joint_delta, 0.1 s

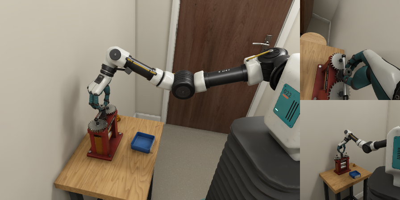R joints 62 19 57 40 -93 -46, 654 -328 250, 0 0 -100, 75 67 0, 21, tips 15 28 124, 24 64 125, 7 64 125, -10 43 56, -22 42 51. Torso joints 344. Base. Camera 580 413 789, -15 -81 -57, -99 16 4

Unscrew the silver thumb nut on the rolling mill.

R457495575456522610505t500497500i500503500m500503500r500500500l500500500 B500500500
